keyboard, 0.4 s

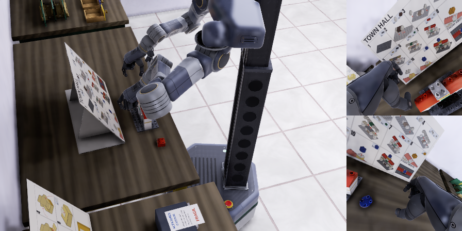R -173 1160 1500, 0 100 -1, -100 0 -5, 35, tips 15 12 125, 15 81 125, 6 44 74, -9 40 66, -21 39 59. L -148 1112 1211, 0 100 0, 97 0 25, 34, tips 15 -13 110, 15 -81 111, 6 -43 74, -10 -40 66, -21 -39 60. Base. Camera 1243, 1 69 73, 100 -1 0

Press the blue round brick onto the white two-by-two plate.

R> d33 f23 s63 e18 L> d6 f3 s103 e5
